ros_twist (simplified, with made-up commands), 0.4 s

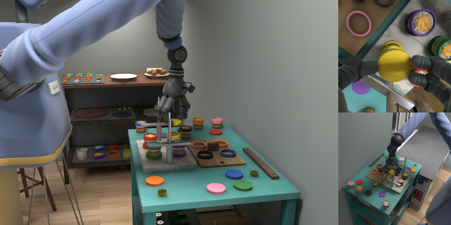R 593 -2 126, -5 -5 -100, -72 -69 7, 48, tips 0 -37 162, 15 34 161, -15 34 161. Base. Camera 455 -1282 530, 9 96 -27, 100 -9 0

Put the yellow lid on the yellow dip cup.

twist: {linear: {x: -0.004, y: 0.002, z: -0.003}, angular: {x: -0.01, y: 0.00, z: 0.01}}
gripper: {position: 0.033}
thumb: {thumb_x: 0.000, thumb_y: 0.000, thumb_z: 0.000}
index: {index_x: 0.000, index_y: 0.000, index_z: 0.000}
middle: {middle_x: 0.000, middle_y: 0.000, middle_z: 0.000}
cmd_vel: {linear: {x: 0.000, y: 0.000}, angular: {z: 0.000}}
